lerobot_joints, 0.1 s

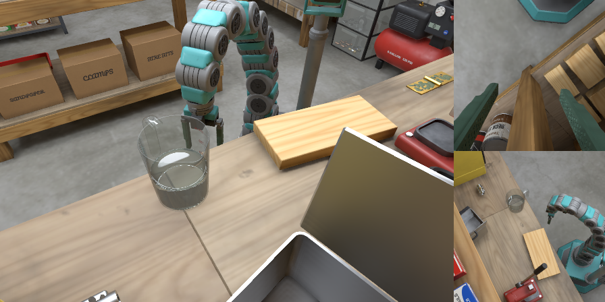R joints 6 -1 6 19 -13 36 -9, 380 -105 770, 0 0 -100, 0 100 0, 80. Torso joints 155. Camera 955 125 1362, -68 -20 -70, -27 96 -1
{"j1.pos": 5.9, "j2.pos": -1.1, "j3.pos": 6.0, "j4.pos": 18.7, "j5.pos": -12.7, "j6.pos": 36.1, "j7.pos": -9.2, "grip.pos": 100, "t1.pos": 154.5}

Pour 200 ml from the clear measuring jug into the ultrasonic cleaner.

{"j1.pos": 6.2, "j2.pos": -1.2, "j3.pos": 6.1, "j4.pos": 19.0, "j5.pos": -12.7, "j6.pos": 35.7, "j7.pos": -9.2, "grip.pos": 100, "t1.pos": 179.7}
